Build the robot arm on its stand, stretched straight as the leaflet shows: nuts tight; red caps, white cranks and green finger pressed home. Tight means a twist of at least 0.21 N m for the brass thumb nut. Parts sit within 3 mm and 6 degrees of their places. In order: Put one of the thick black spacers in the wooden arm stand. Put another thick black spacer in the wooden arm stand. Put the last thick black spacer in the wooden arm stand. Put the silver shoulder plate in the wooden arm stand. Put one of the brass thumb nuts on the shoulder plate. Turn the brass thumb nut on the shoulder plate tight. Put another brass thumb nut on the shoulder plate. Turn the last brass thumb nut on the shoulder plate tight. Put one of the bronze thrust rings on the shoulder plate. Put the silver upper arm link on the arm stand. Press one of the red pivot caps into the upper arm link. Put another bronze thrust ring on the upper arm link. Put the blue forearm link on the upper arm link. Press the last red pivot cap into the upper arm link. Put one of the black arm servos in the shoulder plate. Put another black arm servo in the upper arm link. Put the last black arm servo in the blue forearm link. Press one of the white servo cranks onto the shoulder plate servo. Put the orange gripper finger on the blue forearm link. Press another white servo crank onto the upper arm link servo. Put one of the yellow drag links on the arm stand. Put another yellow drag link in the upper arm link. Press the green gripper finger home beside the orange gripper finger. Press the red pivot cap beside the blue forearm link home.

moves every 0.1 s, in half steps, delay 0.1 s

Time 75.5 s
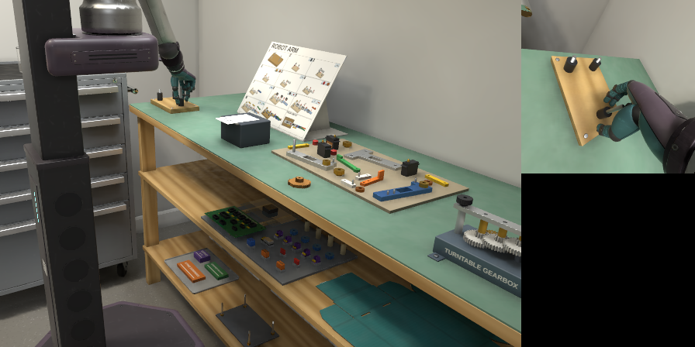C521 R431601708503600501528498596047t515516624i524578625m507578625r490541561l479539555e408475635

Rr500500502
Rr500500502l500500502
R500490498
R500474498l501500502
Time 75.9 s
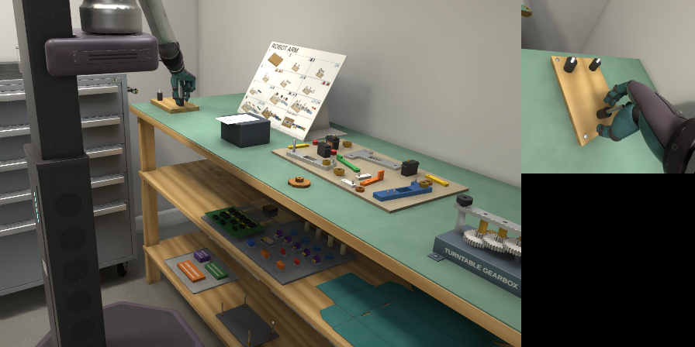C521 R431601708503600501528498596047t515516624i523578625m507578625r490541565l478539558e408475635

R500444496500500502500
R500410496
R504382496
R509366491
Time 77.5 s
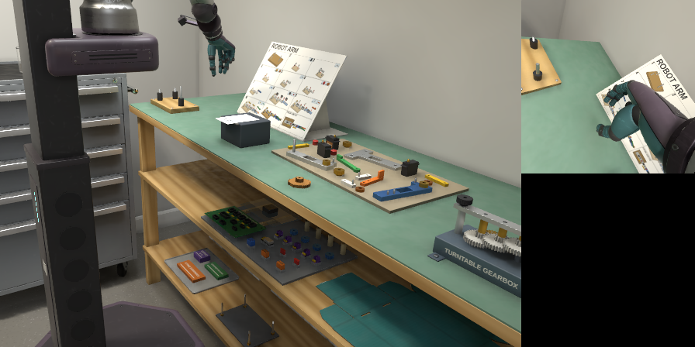C521 R471567674501600501542499591047t515516624i523578625m507578625r490541566l479539559e440439608

R611498402498512500500
R611498400500512500500
R611498400500512502500
R611498400500512502500
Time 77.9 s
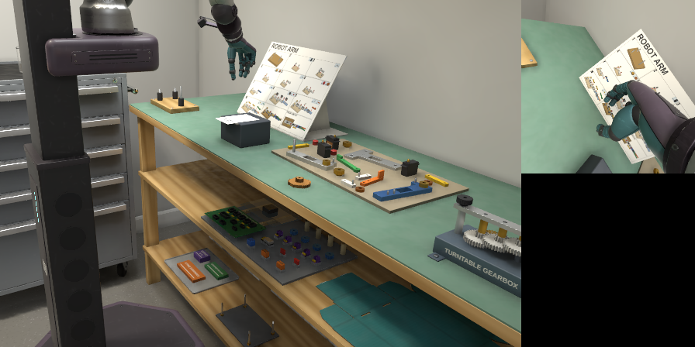C521 R489567658501600500548499588047t515516624i523578625m507578625r490541566l479539559e455438597

R604498407500512502500
R589498421500510500500
R566498442
R536498466
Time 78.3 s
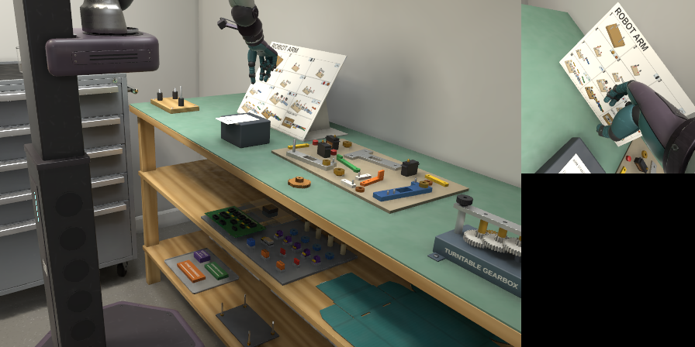C521 R505567644500600500553500585047t515516624i523578625m507578625r490541566l479539559e469439582

R516498484
hold
hold
hold
hold
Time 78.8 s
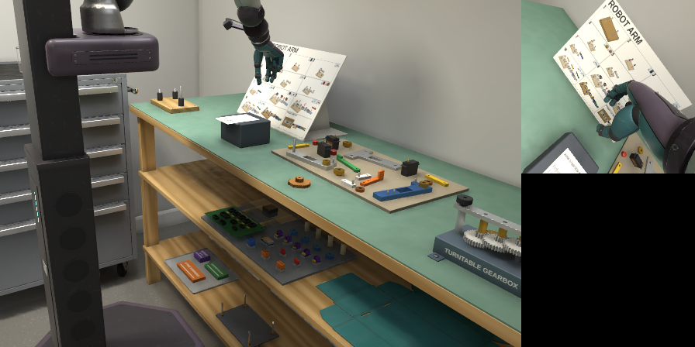C521 R509567641500600500554500584047t515516624i523578625m507578625r490541566l479539559e472440577

hold
R498500498
R496500498
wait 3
R500498498
hold
hold
Rt500497501i499504501m499495498
Rt500488501i497513501m498480487
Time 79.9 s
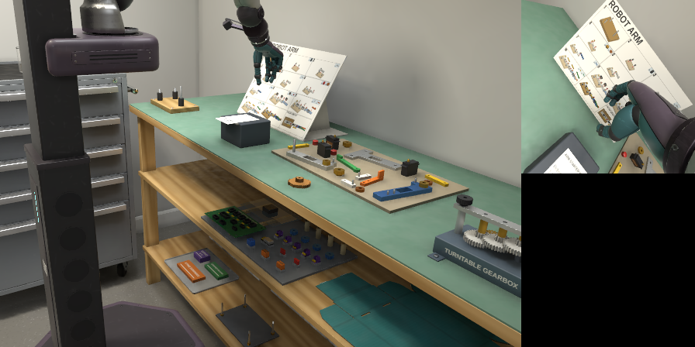C521 R508567642500600500554500584047t515516624i523578625m507578625r490541566l479539559e472440578

Rt500479500i494522500m499472472
Rt501477498i494522498m501473458
Rt501483497i495514497m502486465
Rm501495479
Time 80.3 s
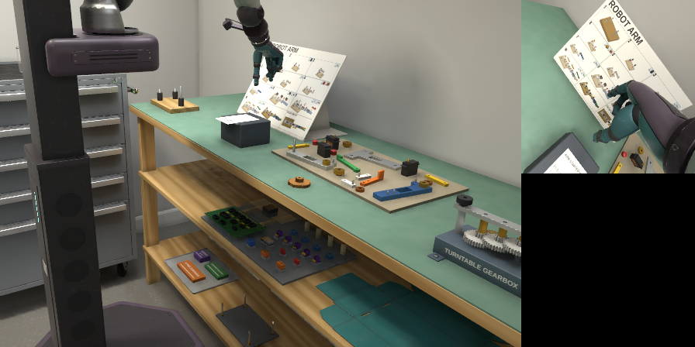C521 R509567642500600500554500584063t515497625i518601626m505548596r490541566l479539559e472440578

Rm500499492
hold
hold
hold
R521498477500504500500t500513502i500494502
